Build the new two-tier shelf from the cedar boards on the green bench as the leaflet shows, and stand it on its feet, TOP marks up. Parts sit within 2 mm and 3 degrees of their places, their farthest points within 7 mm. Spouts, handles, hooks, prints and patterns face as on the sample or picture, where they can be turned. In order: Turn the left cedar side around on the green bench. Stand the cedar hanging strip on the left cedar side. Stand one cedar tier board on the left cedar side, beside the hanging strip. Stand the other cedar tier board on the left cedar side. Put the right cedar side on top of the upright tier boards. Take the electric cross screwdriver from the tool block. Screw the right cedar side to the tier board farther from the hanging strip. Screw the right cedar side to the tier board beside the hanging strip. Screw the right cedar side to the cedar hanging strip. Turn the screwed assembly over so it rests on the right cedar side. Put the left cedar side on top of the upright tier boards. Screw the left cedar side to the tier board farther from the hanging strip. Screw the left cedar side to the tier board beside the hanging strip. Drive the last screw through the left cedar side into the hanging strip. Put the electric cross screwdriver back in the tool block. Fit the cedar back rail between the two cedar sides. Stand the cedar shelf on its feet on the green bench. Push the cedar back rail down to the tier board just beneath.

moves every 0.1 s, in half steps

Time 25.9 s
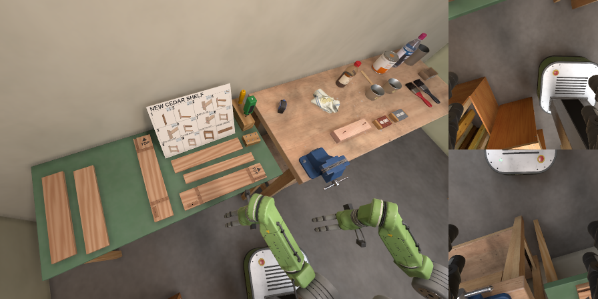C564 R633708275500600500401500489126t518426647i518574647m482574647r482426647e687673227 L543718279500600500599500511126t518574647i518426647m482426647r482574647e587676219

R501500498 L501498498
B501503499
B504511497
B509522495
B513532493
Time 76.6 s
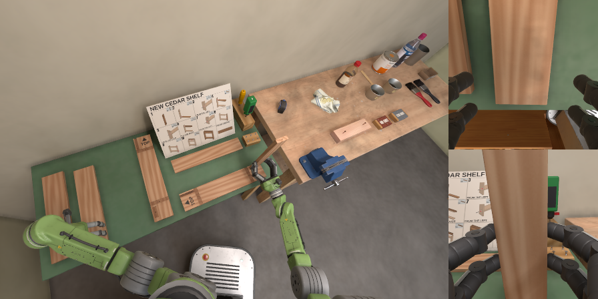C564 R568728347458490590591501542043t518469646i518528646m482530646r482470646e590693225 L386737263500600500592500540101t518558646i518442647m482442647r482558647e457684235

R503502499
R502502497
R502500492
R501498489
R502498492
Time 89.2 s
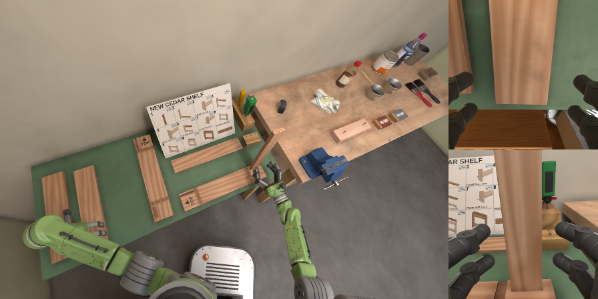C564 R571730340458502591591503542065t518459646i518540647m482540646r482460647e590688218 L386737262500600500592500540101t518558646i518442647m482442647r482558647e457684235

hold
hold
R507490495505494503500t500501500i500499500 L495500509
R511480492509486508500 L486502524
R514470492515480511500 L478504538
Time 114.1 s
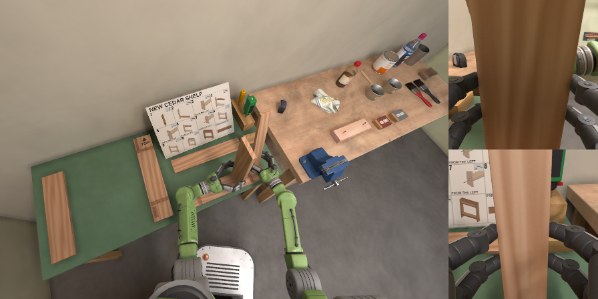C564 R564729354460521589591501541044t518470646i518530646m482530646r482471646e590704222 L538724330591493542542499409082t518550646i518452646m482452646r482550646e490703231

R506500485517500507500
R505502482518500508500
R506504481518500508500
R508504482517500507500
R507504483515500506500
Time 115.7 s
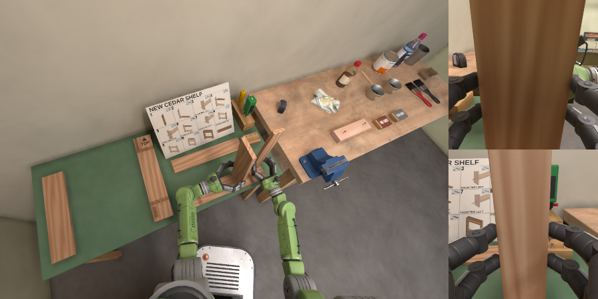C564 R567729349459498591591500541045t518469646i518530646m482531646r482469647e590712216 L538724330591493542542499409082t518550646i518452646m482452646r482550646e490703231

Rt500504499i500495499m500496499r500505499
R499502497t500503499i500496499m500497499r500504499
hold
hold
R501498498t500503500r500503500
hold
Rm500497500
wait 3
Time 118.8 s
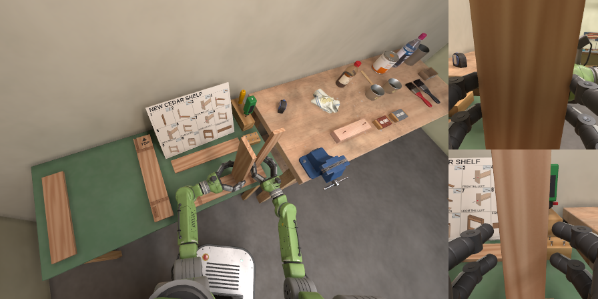C564 R568730346459499591591500541060t518462647i518538647m482538646r482462647e590712214 L538724330591493542542499409082t518550646i518452646m482452646r482550646e490703231

R516496463
R515496465
R514496471
R507498483
hold
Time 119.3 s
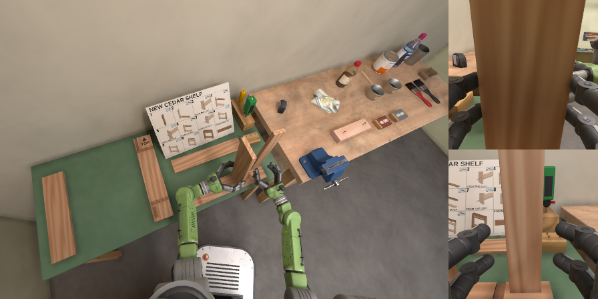C564 R572729338459499591591500541065t518459647i518541647m482540646r482459647e589711207 L538724330591493542542499409082t518550646i518452646m482452646r482550646e490703231

hold
hold
hold
hold
hold
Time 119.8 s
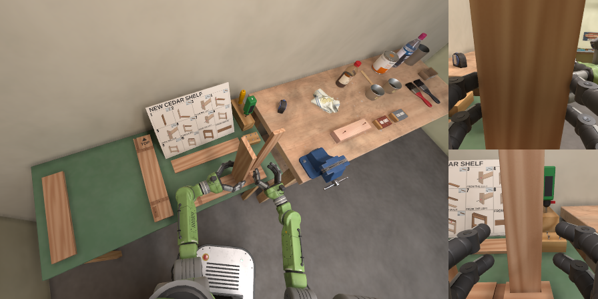C564 R572729338459499591591500541065t518459647i518541647m482540646r482459647e589711207 L538724330591493542542499409082t518550646i518452646m482452646r482550646e490703231

R504496497502500501500t500501500i500499500r500501500
R522486498503500502500
R542472498505500503500
R561454498507500504500
R575442496510500503500
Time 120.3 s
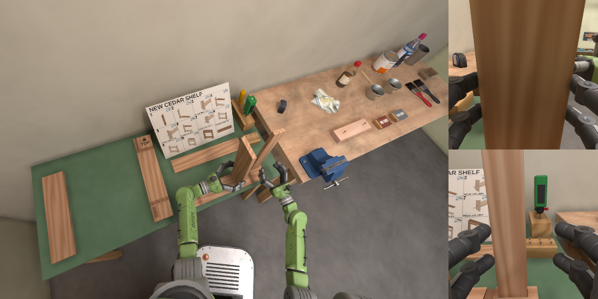C564 R580724338459495591591501541064t518460647i518540647m482540646r482460647e588711207 L538724330591493542542499409082t518550646i518452646m482452646r482550646e490703231

R583432491509498500500
R583428487506498494500
R583428483501500489500
R582430480498500487500 L503498499
R584436476492502486500 L516500504501500498500
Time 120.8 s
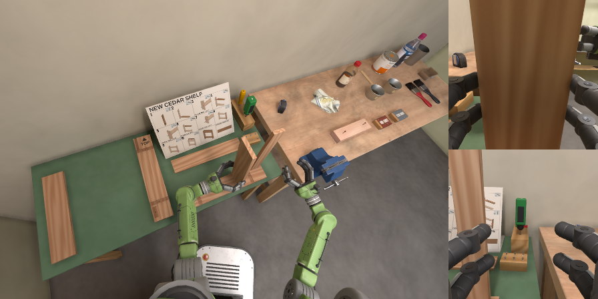C564 R602705335458494590591494542064t518460647i518540647m482540646r482460647e589709212 L539724330591493542542499409082t518550646i518452646m482452646r482550646e490703231

R587440476486506483500 L533500511i499545490m499545490r499453490
R593446474483508486500 L544500516501502498500
R595452473480508487500 L549502518
R596458472478510490500 L548502518501500498500i499545491m499545491r499453491
R596460472477512492500 L542500515
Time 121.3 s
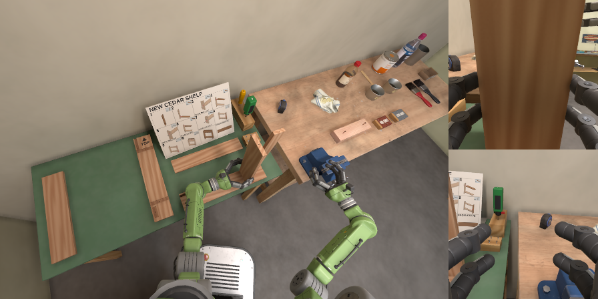C564 R627693328464514592592489538064t518460647i518540647m482540646r482460647e596705219 L550725335591491541541499409082t518550646i518452646m482452646r482550646e492703237

R596464469477512496500 L531502510501500498500
R597466467479512500500 L519504506
R595468466480510503500 L513506505
R591468469483508506500 L511508504
R574474475487506507500
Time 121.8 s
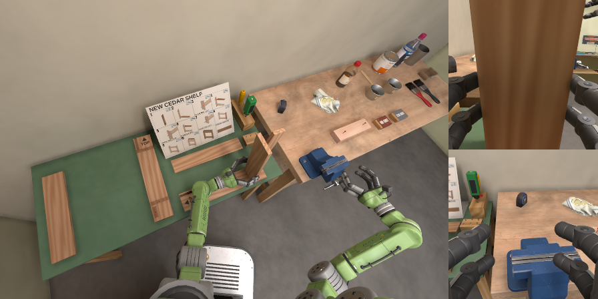C564 R653685320472531591595497530064t518460647i518540647m482540646r482460647e611698226 L556727337591490541541499409082t518550646i518452647m482452647r482550646e493704241

R552482481491504504500 L501500498
R526488487496502503500 L499496497
hold
R497498498
hold
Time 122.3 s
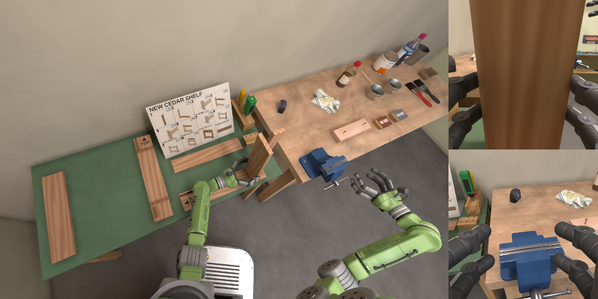C564 R661682317473534590596500529064t518460647i518540647m482540646r482460647e617695228 L556727337591490541541499409082t518550646i518452647m482452647r482550646e493704240

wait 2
L498498499
R497498498 Lt500470495i499545490m499545490r499453490
L497498498
R497498498
hold
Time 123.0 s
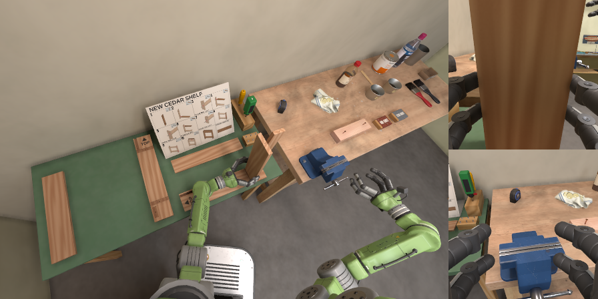C564 R661683318473534590596500529064t518460647i518540647m482540646r482460647e617695228 L556727337591490541541499409082t518550646i518452646m482452647r482550646e493704241

L498498499
L500500500501500503500
L500502500500500504500
L500502500500500504500
hold
L498498499499500502500
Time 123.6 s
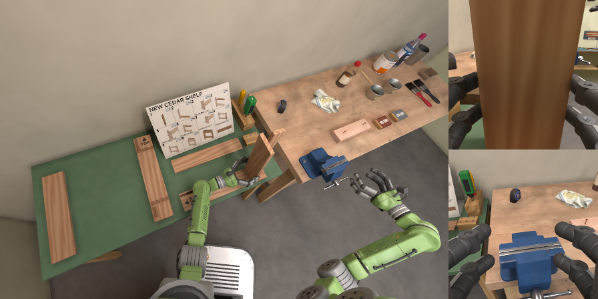C564 R661683318473534590596500529064t518460647i518540647m482540646r482460647e617695228 L556728338591493541541500409082t518550646i518452646m482452647r482550646e493704241

hold
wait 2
L499498497
L501500498499500502500
Li499545491m499545490r499453490
L500500500499500502500i499545491m499545490r499453490
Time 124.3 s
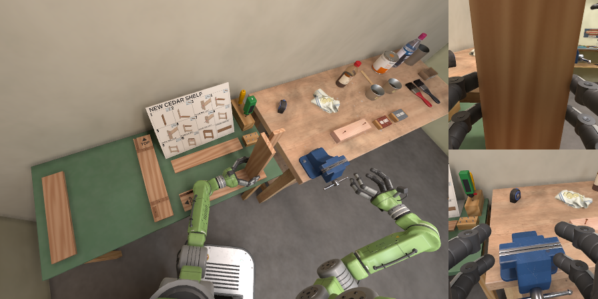C564 R661683318473534590596500529064t518460647i518540647m482540646r482460647e617695228 L557728338591495541541500409082t518550646i518452646m482452647r482550646e493703241

L500500500498500503500i499545491m499545490r499453490
L502498501500500504500i499545490m499545490r499453490
L503496499500500504500i499545490m499545490r499453490
Li499545490m499545490r499453490
Li499545490m499545490r499453490
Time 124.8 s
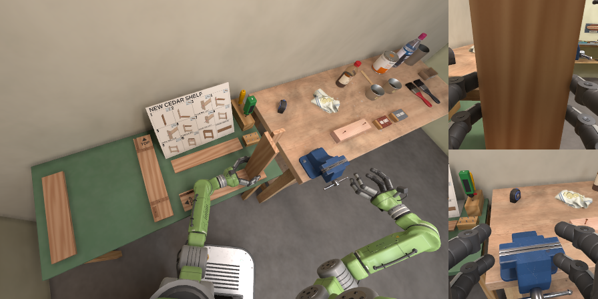C564 R661683318473534590596500529064t518460647i518540647m482540646r482460647e617695228 L558729338591498541541500409082t518550646i518452646m482452647r482550646e493703241

Li499545490m499545490r499453490
Li499545490m499545490r499453490
Li499545490m499545490r499453490
L498500499i499545490m499545490r499453490
L498500499497500501500i499545490m499545490r499453490
Li499545490m499545490r499453490
L501500498499500502500i499545491m499545490r499453490
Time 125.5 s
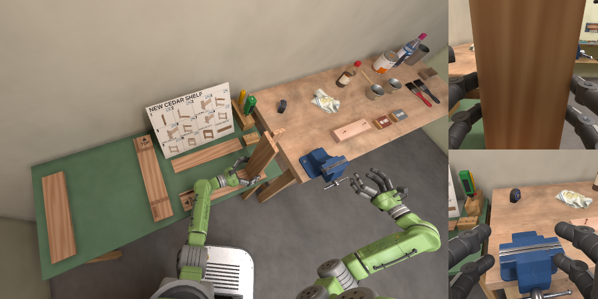C564 R661683318473534590596500529064t518460647i518540647m482540646r482460647e617695228 L558729338591499541541499409082t518550646i518452646m482452647r482550646e493703241

Li499545491m499545490r499453490
L498500499i499545490m499545490r499453490
Li499545490m499545490r499453490
Li499545490m499545490r499453490
Lt501473497i499541493m499541492r499458492
Lt501481499i499530497m499530497r499468497
L498498499497500501500t500487500i499522499m499522499r499476499
Lt500491501i499517500m499517500r499482500
